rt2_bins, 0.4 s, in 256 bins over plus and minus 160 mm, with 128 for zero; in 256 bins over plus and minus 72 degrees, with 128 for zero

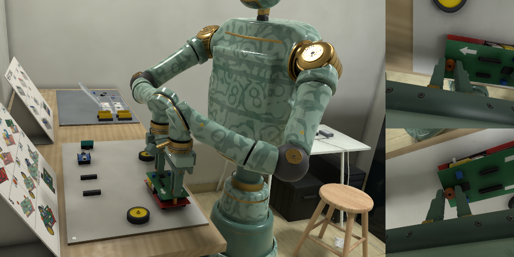R 392 -13 921, -1 -1 -100, 29 96 -1, 20. L 422 126 921, 1 0 -100, -28 -96 0, 18. Base. Camera 930 840 1410, -57 -75 -33, -81 58 9

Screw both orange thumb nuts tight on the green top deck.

0 129 129 132 129 129 219 191 128 127 129 128 128 219 179 128 128 128
